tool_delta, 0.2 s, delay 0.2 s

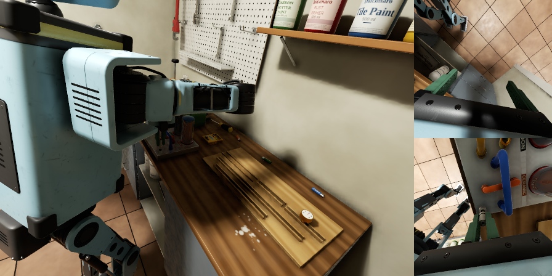R -150 455 711, 0 100 0, 84 0 54, 14. L -689 344 914, 1 100 0, -91 1 42, 110. Base. Camera 538, 6 50 86, 99 -12 0

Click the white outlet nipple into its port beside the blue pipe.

R500500504500500500486 L500500500 B500500500
